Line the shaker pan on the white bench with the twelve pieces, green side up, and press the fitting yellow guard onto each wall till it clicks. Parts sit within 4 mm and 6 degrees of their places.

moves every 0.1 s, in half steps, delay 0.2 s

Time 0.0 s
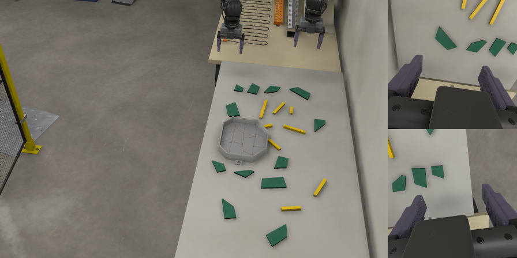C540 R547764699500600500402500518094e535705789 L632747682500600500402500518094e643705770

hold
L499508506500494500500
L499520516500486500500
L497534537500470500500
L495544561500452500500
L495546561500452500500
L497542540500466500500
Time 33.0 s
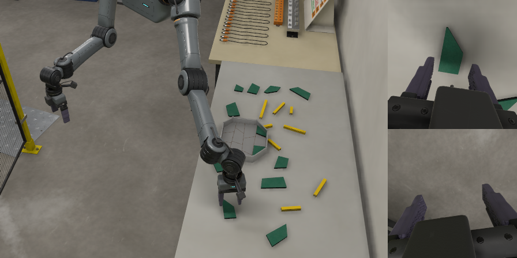C540 R354810632500600500433500574094e399750711 L538813508500600501600500509059e505723578

L499516498498500501460
L500508500498500501460
L500506500499500498460
hold
hold
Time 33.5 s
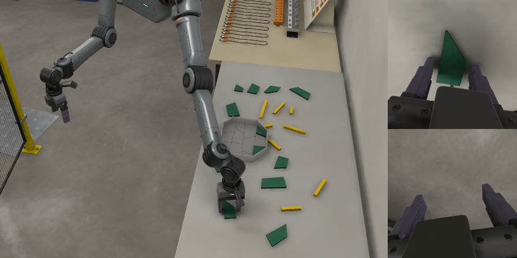C540 R354810632500600500433500574094e399750711 L538820508500600501600500509059e508721577

L500500500500500500460
L501500502501500502490
L500500500501500502490
L500500500500500500490
hold
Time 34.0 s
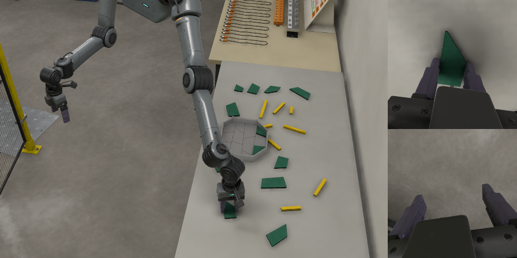C540 R354809632500600500433500574094e399750711 L538820508500600501600500509041e508721577

hold
hold
L500474500
L500448500
L498440501
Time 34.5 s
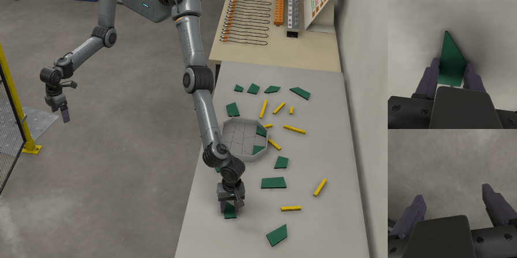C540 R354810632500600500433500574094e399750711 L538820508500600501600500509041e508721577

L498444501e484516512
L500466500e495510506
Le498502501
L500498500
hold
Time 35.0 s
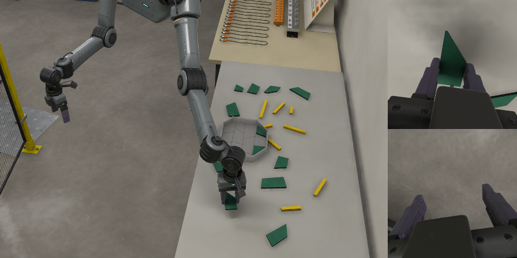C540 R354810632500600500433500574094e399751711 L537807508500600501600500509041e503725579

B500499501
B499494509
B497485523
B496474539
B495465552
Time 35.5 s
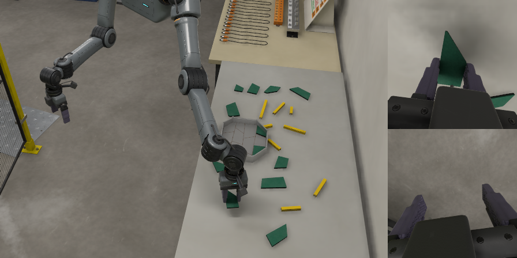C540 R354809631500600500430500572094e396750711 L542806512500600501599500512041e505725583

B495458561
B495455566
B495456566
B495459561
B496465552
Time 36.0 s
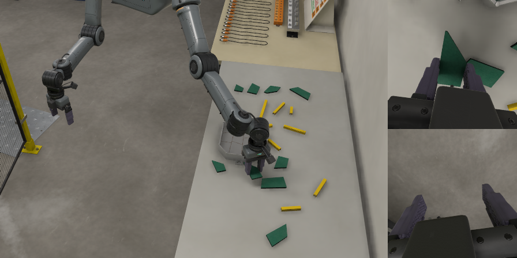C540 R357810627500600500417500556094e384750713 L566807550500600501595500532041e514725607

B497474540
B498484525
hold
hold
hold
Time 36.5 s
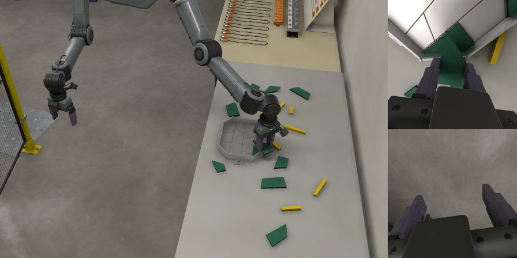C540 R360810624500600500409500542094e371750713 L578807580500600500588500547041e518725633

hold
hold
hold
hold
L498500501500508500500
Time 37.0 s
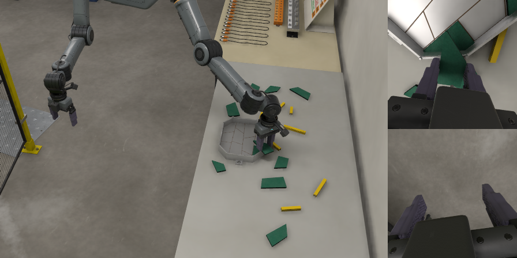C540 R360810623500600500409500542094e372750713 L578807579500600501589500546041e519725632

L494500502500520500500
L484500505500544500500
L476500508500570500500
L470502510500586500500
L468502511500594500500
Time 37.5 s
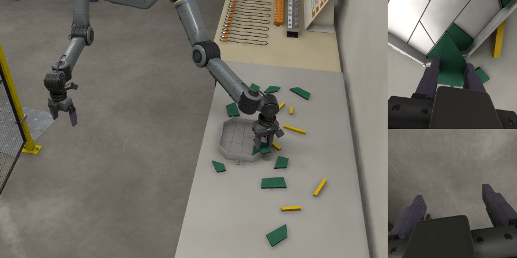C540 R360809623500600500409500542094e372750713 L575807580500600501599500514041e515731636

L468502511501598502500
L468500511501598502500
L468500511498598501500
L468500511498598501500
L468502511500596500500
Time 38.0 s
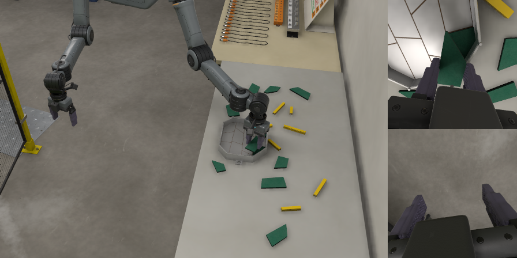C540 R360810623500600500409500542094e372750713 L566807583501600500569500428041e510742650

L468500511500596500500
L468500511500598500500
L468500511501598502500
L470500510501596502500
L468500511500596500500
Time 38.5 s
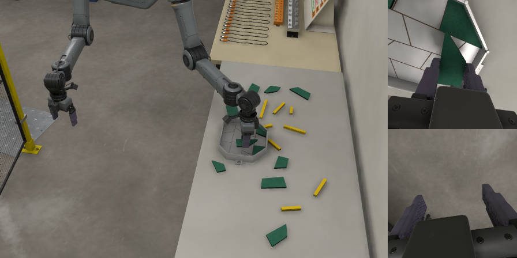C540 R360810623500600500409500542094e372750713 L557807587500600500481500402041e505748661

L465500510500598500500
L467502509500598500500
L470502510500596500500
L470500510500596500500
L470500510501590502500
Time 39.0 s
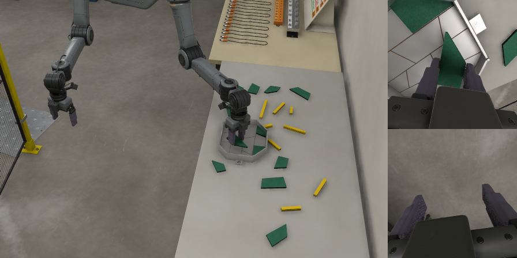C540 R360809623500600500409500542094e372750713 L549807589501600499413500450041e501751666

L474500509501578502500
L482500506500552500500
L492500503500528500500
hold
L499498498500502500500
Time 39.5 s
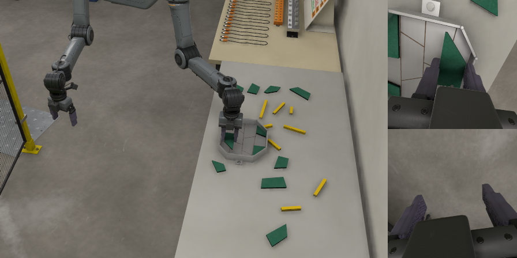C540 R360810623500600500409500542094e372750713 L542807592500600500402500520041e497752668

hold
hold
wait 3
L500500497
hold
hold
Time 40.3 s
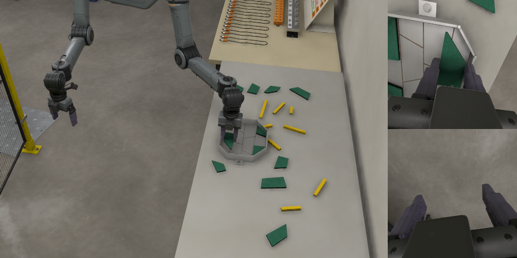C540 R360810623500600500409500542094e372750713 L542807591500600500402500520041e497752668

hold
L500516497
L500530497
L502536499
L500534500
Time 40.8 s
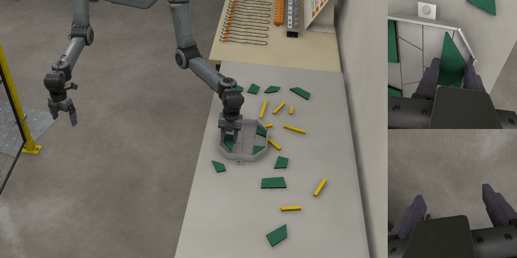C540 R360810623500600500409500542094e372750713 L542810591500600500402500520041e498752668

L500528500
L500522500
L500516500
L500510500500500500515e512498499
L500506500500500500505
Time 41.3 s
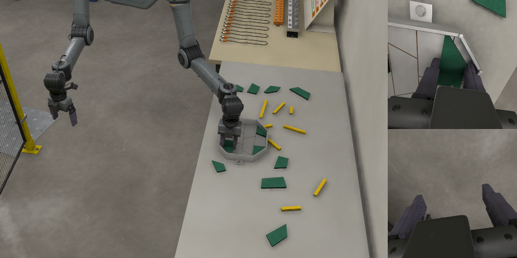C540 R360810623500600500409500542094e372750713 L542817591500600500402500520041e501752669

hold
hold
hold
hold
hold
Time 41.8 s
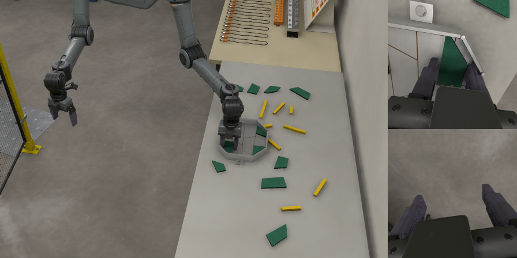C540 R360810623500600500409500542094e372751713 L542818591500600500402500520046e502751669

L500490500
L504482499
L528488494500502500500
L553498491
L566502489500504500500
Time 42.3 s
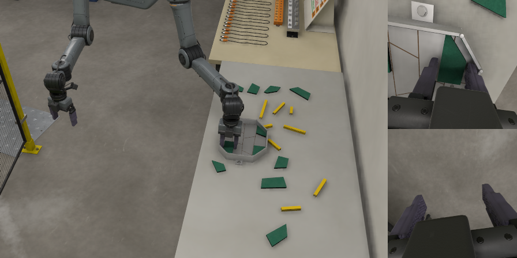C540 R360809623500600500409500542094e372751713 L544816590500600500402500521046e503751667

L562504490500504500500
L535510494
L509516499
L487514502
L478504504
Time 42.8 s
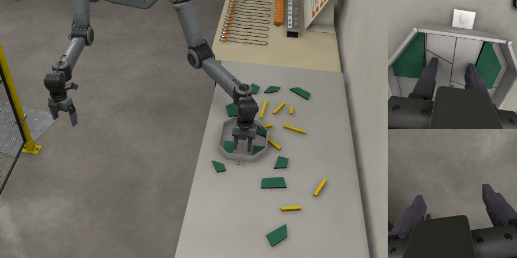C540 R361810623500600500409500542094e372751713 L557818588500600500403500523046e511747662

L477500502
L481502501
L490500500
L496500501
L497500500500502500500
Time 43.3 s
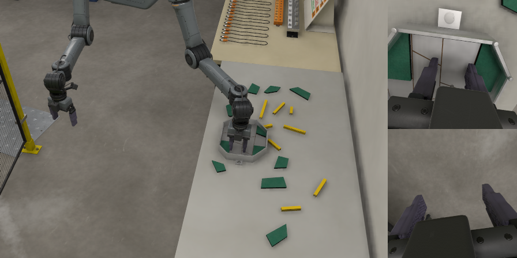C540 R360810623500600500409500542094e372751713 L552819589500600500403500523046e509749664

hold
hold
L500500500
L504496502
L507476510
L509456523
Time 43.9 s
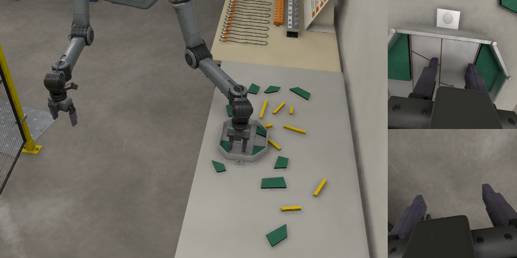C540 R360809623500600500409500542094e372751713 L552819589500600500403500524046e509749665

L514448557500502500500
L523452589500504500518
L529474615503506500500
L532492625503506500500
L534500628
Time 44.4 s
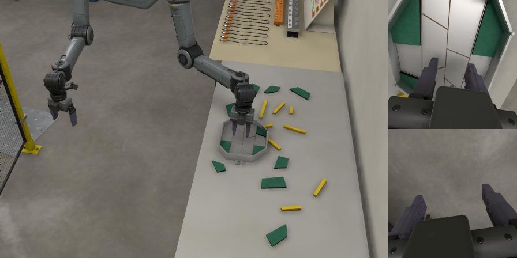C540 R360810623500600500409500542094e372751713 L556807604500600499403501526046e501752669

L534502628502504499500
L534502628502506499500
L534502628501506502500
L533500627501506502500
L535500626502506499500
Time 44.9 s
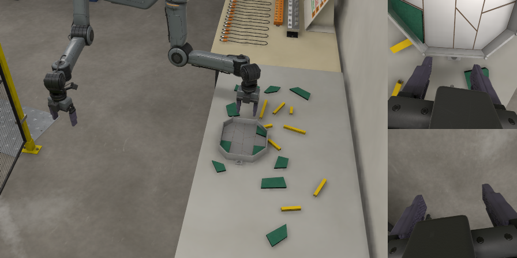C540 R360810623500600500409500542094e372751713 L566807643500600499405500531064e489755678

L535500626502506499500
L533500627
L534500624500504500500
L534500624502506499500
L533498617502506499500
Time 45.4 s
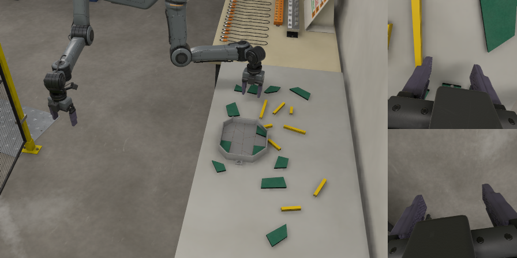C540 R360809623500600500409500542094e372751713 L575807675500600499406500535064e490754678

L528500603
L517500567500502500500
L509498536
L504500512503502500500
hold
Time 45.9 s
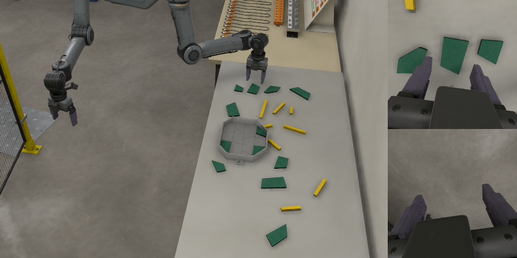C540 R360810623500600500409500542094e372751713 L582807701500600499408500539064e500754682

hold
hold
L500520497
L499542498
L494552499500498500500
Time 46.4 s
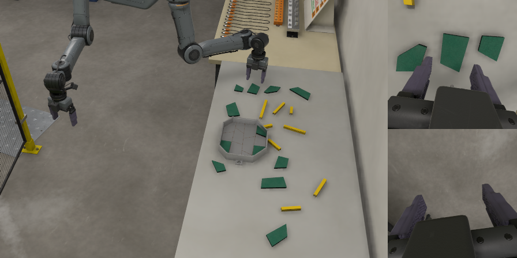C540 R360809623500600500409500542094e372751713 L582809701500600500408500540064e500754684

L496552498499498498500
L498536497
L500516500500500500460
L502506499500500500460
L500506500499500498460
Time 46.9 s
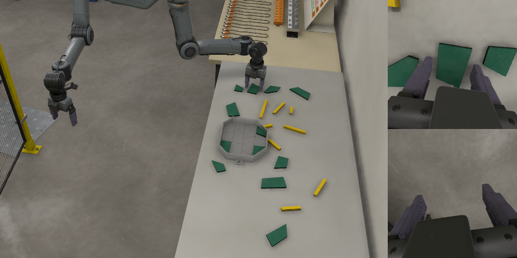C540 R360810623500600500409500542094e372751713 L581820701500600500408500539064e497754694

L498504501499500498460
L500502500500500500460
L500502500500500500490
L500502500500500500490
L500502500500500500490
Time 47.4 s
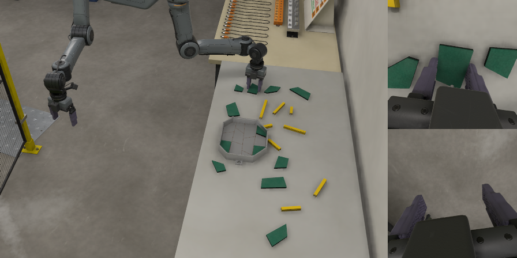C540 R360810623500600500409500542094e372751713 L581820701500600500408500539047e497754695

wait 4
L499476488
L498450470500498500500
L495438429500496500500
L492444394501494502500
L490466371501492502500
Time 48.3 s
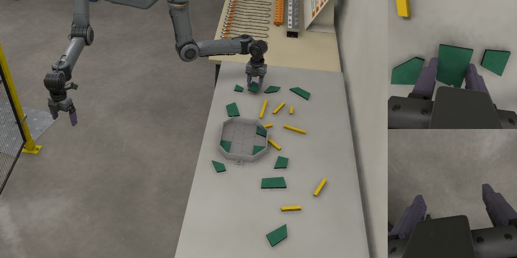C540 R360810623500600500409500542094e372751713 L581811693501600500407501537047e496755685

L491488358498492501500
L488500355498492501500
L490500354499492498500
L491500353499492498500
L491500353498492501500
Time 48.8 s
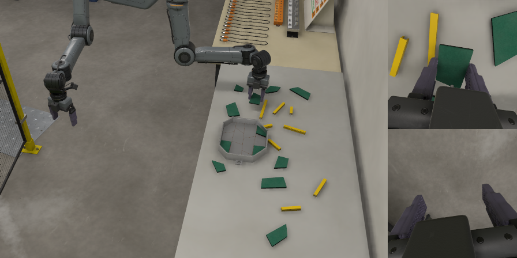C540 R360809623500600500409500542094e372751713 L578807654500600501405500530047e495754680

L490500354498492501500
L490500354497492500500
L491500365497492500500
L493500381497492500500
L497500421
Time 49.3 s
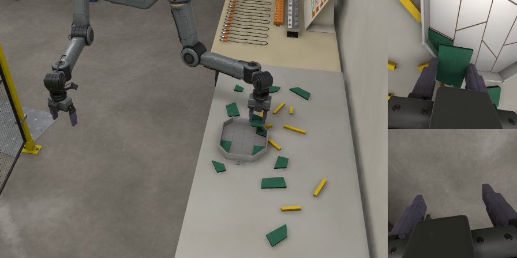C540 R360809623500600500409500542094e372751713 L575807615500600500403500523047e507751671

L499498458500498500500
L499500486
L499500496
hold
hold
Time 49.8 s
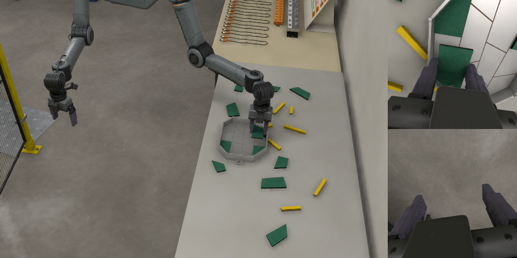C540 R360810623500600500409500542094e372751713 L574807603500600500402500520047e512748666

L501514502
L501530502
L500536500
L500534500
L500528500
L500520500
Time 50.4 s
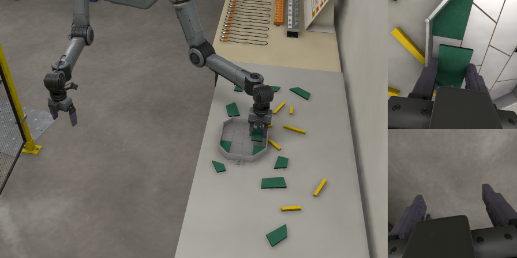C540 R360810623500600500409500542094e372751713 L574813603500600500402500520047e514748667

L500514500
L500510500499500498514
L500506500499500498505
hold
hold
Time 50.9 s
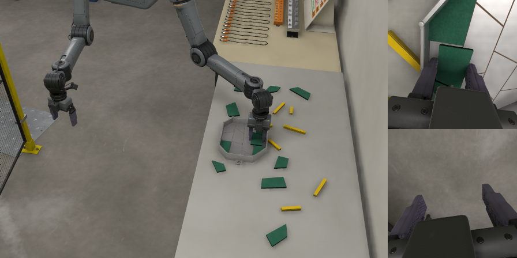C540 R360810623500600500409500542094e372751713 L574818603501600500402501520047e515748668

L500498500
L500490500
L496484501
L470488507
L442500515501502502500
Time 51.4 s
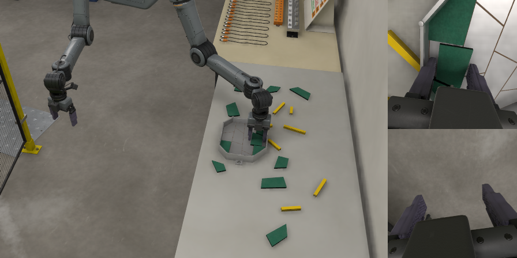C540 R360810623500600500409500542094e372751713 L574817603501600500402501520052e514748668

L430506519501504502500
L434506518500504500500
L463512510
L491518504
L512512496
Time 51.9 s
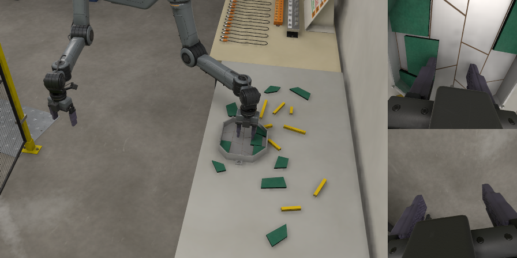C540 R360810623500600500409500542094e372751713 L560816607501600500403501522052e503752674

L521502492
L520500490
L519500491
hold
L504498499
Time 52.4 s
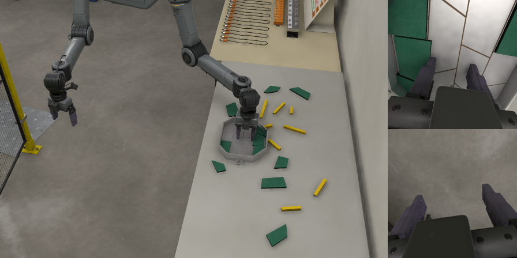C540 R360809623500600500409500542094e372751713 L562819606500600500403500522052e506751673

hold
hold
L498500501
L496496501
L498476504500498500500
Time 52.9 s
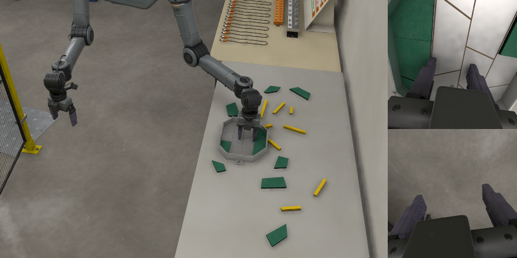C540 R360810623500600500409500542094e372751713 L563819605500600500403500522052e506751673

L503456510500490500500
L515448534500470500500
L528452562500450500514
L539472588501430502500
L546492603501414502500
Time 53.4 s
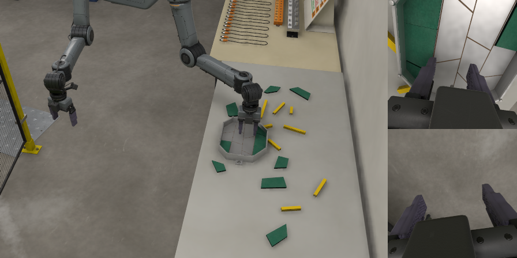C540 R360809623500600500409500542094e372751713 L565809611501600499400501506052e501753674

L547502609500410500500
L549502611500408500500
L550500609500408500500
L549500608502410499500
L549500608502410499500
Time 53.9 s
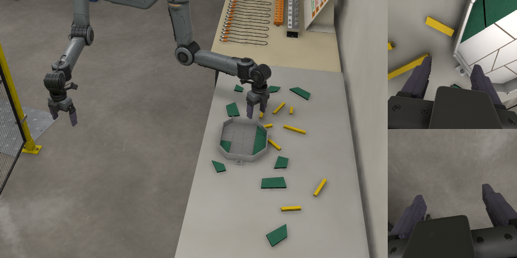C540 R360809623500600500409500542094e372751713 L577807637500600499423500436066e498754681

L549500611500408500500
L549500608500410500500
L549500608503410500500
L550500609503410500500
L549500608500410500500
